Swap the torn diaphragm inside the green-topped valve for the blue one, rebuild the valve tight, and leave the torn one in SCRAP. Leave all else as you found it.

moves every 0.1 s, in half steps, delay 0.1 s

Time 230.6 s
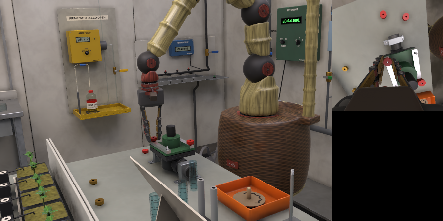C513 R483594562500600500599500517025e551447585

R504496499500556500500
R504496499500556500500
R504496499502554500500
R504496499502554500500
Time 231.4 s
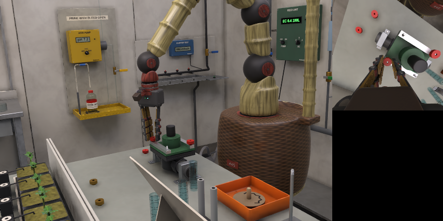C513 R483594561500600500584500445025e551447585

R504496501500522500500
R504496501500520500500
R504496501500518500500
R504496501500518500500
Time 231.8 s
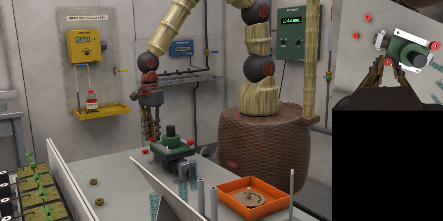C513 R483594561500600500574500433025e551447585

R504496501500518500500
R504496501500520500500
R504496501500520500500
R504496501500520500500
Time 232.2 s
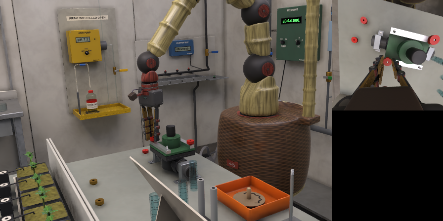C513 R483594561500600500565500424025e551447585

R504496501500518500500
R504496501500518500500
hold
hold
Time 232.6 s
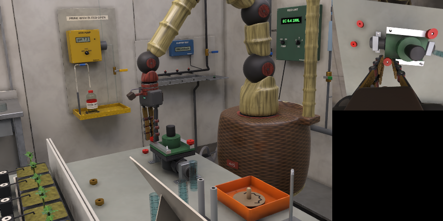C513 R483594561500600500557500418025e551447585

hold
R502496502
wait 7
R502498502500500500512
hold
hold
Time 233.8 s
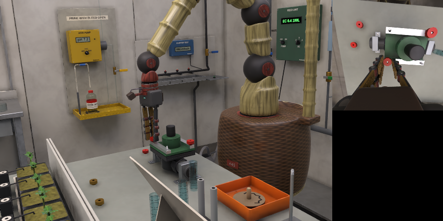C513 R483594561500600500555500416025e550448585

hold
R500496500
hold
hold
